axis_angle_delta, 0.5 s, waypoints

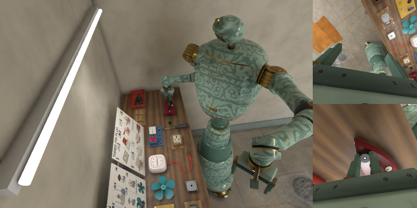R 33 -479 906, -2 0 -100, -32 95 1, 22. L 548 364 1314, 0 0 -100, 0 -100 0, 110. Base. Camera 969 378 2037, -50 -54 -68, -66 74 -11

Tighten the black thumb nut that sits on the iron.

right position: 0.2 0.0 0.0; rotation: -0.06 -0.05 -1.00 5.5; gripper: 3.3
left position: 0.1 -0.1 0.0; rotation: -0.18 0.97 -0.17 0.2
base: 0.0 0.0 0.0
